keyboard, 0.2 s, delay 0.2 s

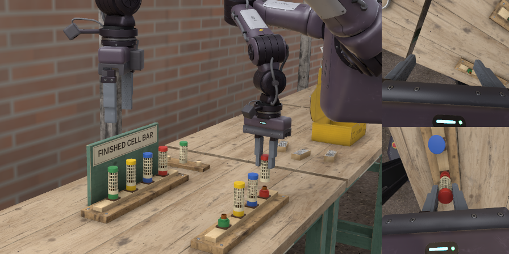R 197 425 1384, 0 100 0, -82 0 57, 24. L -130 227 1058, 0 100 0, 13 0 99, 110. Base. Camera 549, 1 24 97, 100 -2 0

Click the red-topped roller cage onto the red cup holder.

R> f6 s1 x24
